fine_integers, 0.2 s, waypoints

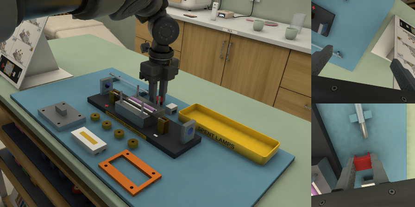R 691 -227 881, 0 0 -100, 97 -26 0, 28. L 626 70 1098, 0 0 -100, 0 100 0, 110. Camera 50 -554 1258, 78 40 -48, 49 -87 7
69087,-22657,88137,24936,19091,-31,2807,62617,6975,109788,0,31408,-8,11000

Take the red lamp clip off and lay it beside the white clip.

69092,-22669,88141,24936,19093,36,3807,62625,6977,109781,9,31402,-12,11000
